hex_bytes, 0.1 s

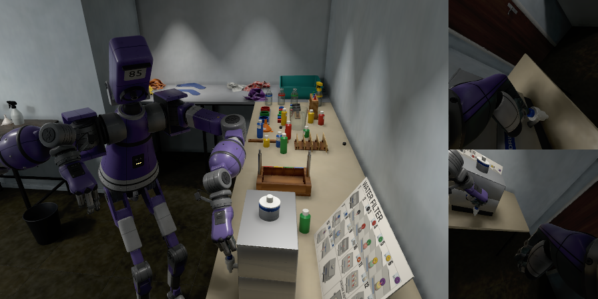R -392 510 726, -1 100 0, 65 0 -76, 0, tips 14 37 121, 25 49 125, 4 50 125, -10 42 58. L -16 696 728, 31 95 -7, 16 2 99, 0, tips 21 -44 80, 18 -44 123, 6 -43 75, -10 -40 66. Base. Camera 818, -2 43 90, 100 4 0

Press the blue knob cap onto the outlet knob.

800800800800800800FFF81D8767927E57C07C97FE7C57C28008117EC7D580177A800800800FFF800800800800800800800800800800800800800800800
